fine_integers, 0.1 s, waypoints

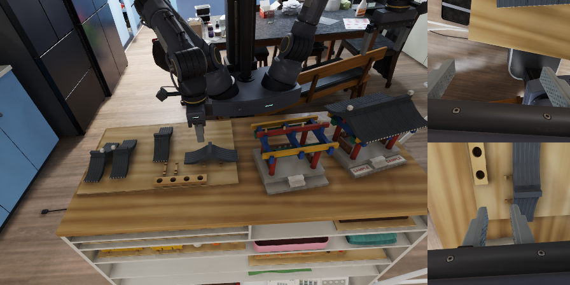R 510 -273 177, 0 1 -100, -99 10 0, 28. L 340 371 287, 0 0 -100, 0 -100 0, 110. Base. Camera 1066 -274 650, -73 5 -68, 14 99 -8
50991,-27252,17711,-21016,23271,61,2775,33978,37147,28727,31395,0,-31,11000,0,0,0

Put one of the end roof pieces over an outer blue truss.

47901,-36775,15983,-20975,23338,71,2775,33976,37194,28685,31404,1,-16,11000,0,-17,-7
